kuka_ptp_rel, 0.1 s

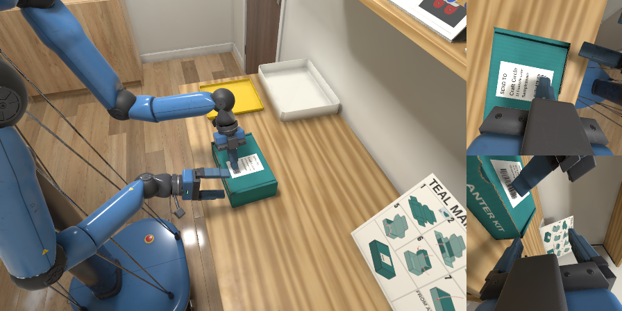R joints -45 -23 101 -87 -53 8, 432 -110 139, 97 -14 -18, 17 -3 98, 94. L joints -20 12 89 22 -91 -66, 495 -19 105, 3 -40 -91, -100 -4 -2, 0. Torso joints 767. Base. Camera 323 -628 867, 18 64 -75, 96 -28 -2

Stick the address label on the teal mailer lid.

R: PTP_REL {A1 1.71, A2 -2.43, A3 3.50, A4 0.65, A5 1.59, A6 -1.54}
L: PTP_REL {A1 1.45, A2 -1.24, A3 4.15, A4 -0.67, A5 -1.14, A6 -0.26}
L: GRIP(40.0)
